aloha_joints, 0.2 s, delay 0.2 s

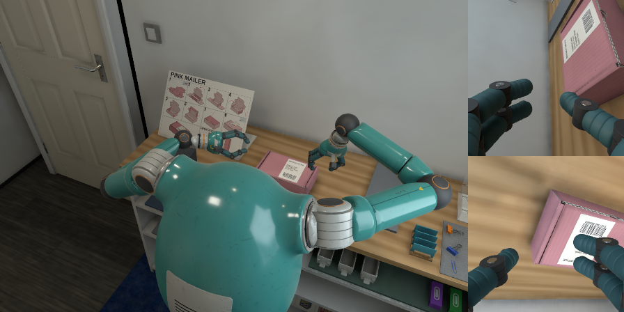R joints 71 60 -51 116 83 -83 -40, 438 -133 989, 18 24 -95, -34 92 17, 51, tips 0 -34 146, 12 33 147, -12 33 147. L joints 10 51 -7 116 102 -39 -34, 447 175 973, 52 -83 -22, -34 4 -94, 25, tips 0 21 145, 12 -20 147, -12 -20 147. Torso joints 486. Base. Camera -584 -287 1890, 68 33 -65, 43 -90 -1
[0.172, 0.883, -0.130, 2.032, 1.777, -0.687, -0.589, 0.20, 0.000, 0.021, 0.145, 0.012, -0.020, 0.147, -0.012, -0.020, 0.147, 1.240, 1.055, -0.894, 2.033, 1.457, -1.452, -0.699, 0.40, 0.000, -0.034, 0.146, 0.012, 0.033, 0.147, -0.012, 0.033, 0.147, 0.486, 0.000, 0.000, 0.000]

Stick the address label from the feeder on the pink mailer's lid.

done
